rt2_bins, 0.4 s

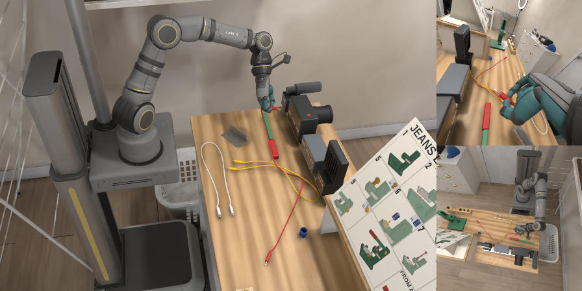R 496 -4 171, 35 -17 -92, -54 -84 -5, 0, tips 15 30 90, 16 47 92, 5 38 52. Base. Camera 159 -993 1030, 11 70 -70, 99 -16 0

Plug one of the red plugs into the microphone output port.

0 121 199 82 123 133 194 255 126 120 135 127 134 135 128 129 127 128 128 128
